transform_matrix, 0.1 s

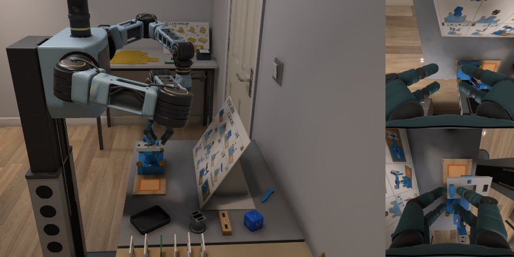R 288 -12 991, -4 -3 -100, -100 -1 4, 19, tips 19 -15 130, 19 20 131, -19 14 131, -19 -14 131. L 384 200 1039, 0 0 -100, 0 -100 0, 34, tips 18 25 109, 19 -25 110, -19 -25 110, -19 25 109. Base. Camera 321 -1143 1572, 7 90 -43, 100 -7 2
right matrix: 0.015 -0.999 -0.037 0.288 -0.999 -0.014 -0.032 -0.012 0.031 0.038 -0.999 0.991; gripper: 0.019; thumb: 0.019 -0.015 0.130; index: 0.019 0.020 0.131; middle: -0.019 0.014 0.131; ring: -0.019 -0.014 0.131
left matrix: 1.000 -0.003 -0.001 0.384 -0.003 -1.000 -0.002 0.200 -0.001 0.002 -1.000 1.039; gripper: 0.034; thumb: 0.018 0.025 0.109; index: 0.019 -0.025 0.110; middle: -0.019 -0.025 0.110; ring: -0.019 0.025 0.109
base: 0.000 0.000 0.000

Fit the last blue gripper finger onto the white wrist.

right matrix: 0.015 -0.999 -0.037 0.288 -0.999 -0.014 -0.032 -0.012 0.031 0.037 -0.999 0.991; gripper: 0.020; thumb: 0.019 -0.016 0.130; middle: -0.019 0.016 0.131; ring: -0.019 -0.015 0.131
left index: 0.019 -0.025 0.109; middle: -0.019 -0.024 0.109
